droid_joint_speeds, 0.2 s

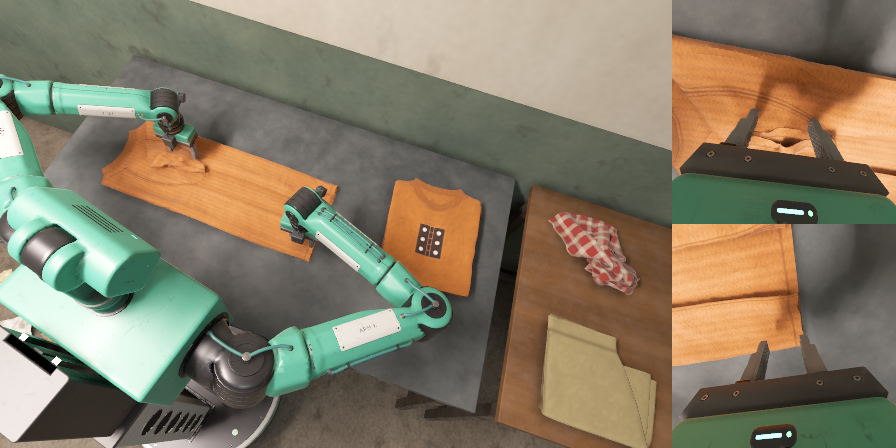R joints 74 41 -85 124 77 -92 69, 451 -135 63, 0 0 -100, 21 -98 0, 44. L joints 86 65 -101 113 -97 77 -118, 511 345 34, 0 0 -100, 22 -98 0, 71. Torso joints 586. Base. Camera 52 -379 1175, 40 15 -90, 52 -85 8

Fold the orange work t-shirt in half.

[0.00, 0.00, 0.00, 0.00, 0.00, 0.00, 0.00, 0.60, -0.02, 0.08, 0.00, 0.19, -0.06, 0.01, 0.12, 0.36, 0.000, 0.000, 0.000, 0.00]
